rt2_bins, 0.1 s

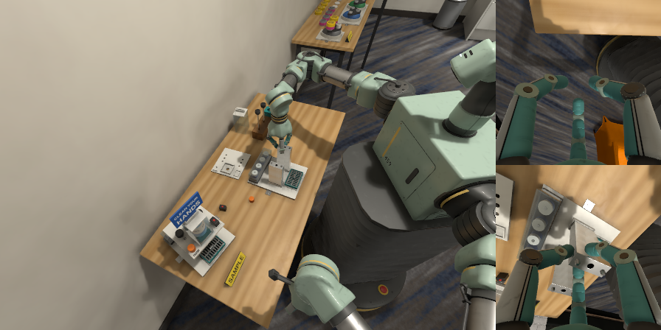R 387 -285 149, -6 4 -100, -85 52 7, 20, tips 0 -15 145, 16 10 146, -18 11 146. L 420 273 141, 0 0 -100, 0 -100 0, 34, tips 0 25 147, 22 -12 147, -22 -13 147. Base. Camera 527 361 884, 0 -61 -79, -99 9 -7

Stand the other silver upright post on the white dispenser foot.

0 128 128 127 128 128 128 245 128 128 128 129 129 129 128 128 128 128 128 128 128 128 128 194 128 128 128 128 128 128 128 128 128 128 128 128
